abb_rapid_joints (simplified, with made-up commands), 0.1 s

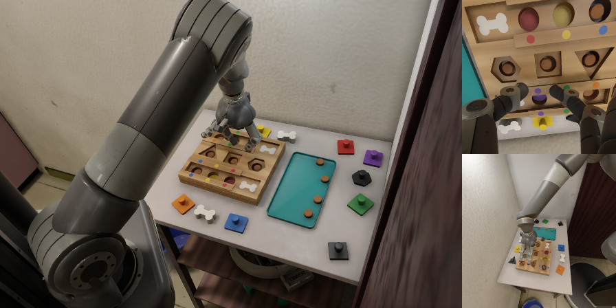R joints -18 53 37 97 -57 52 -62, 465 404 88, 0 0 -100, -56 83 0, 33, tips 0 -29 175, 30 119 162, 0 27 178, -30 120 160. Torso joints 883. Base. Camera 234 -392 914, 16 67 -72, 93 -36 -12
MoveAbsJ [-17.9,53.1,36.6,97.4,-56.6,51.8,-61.9], v10, fine, tool0;
g_MoveTo 32.8;
Set_thumb [0.0,-29.1,175.4];
Set_index [30.3,119.3,161.8];
Set_middle [0.0,27.0,178.0];
Set_ring [-30.3,120.4,160.4];
Set_torso [882.6];
Set_base [0.0,0.0,0.0];

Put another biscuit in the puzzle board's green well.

MoveAbsJ [-14.0,50.8,35.0,101.2,-54.6,48.6,-55.9], v300, fine, tool0;
g_MoveTo 33.0;
Set_thumb [0.0,-29.3,175.4];
Set_index [30.3,123.9,157.9];
Set_middle [0.0,27.0,178.1];
Set_ring [-30.3,124.5,157.5];
Set_base [-0.1,0.0,0.0];
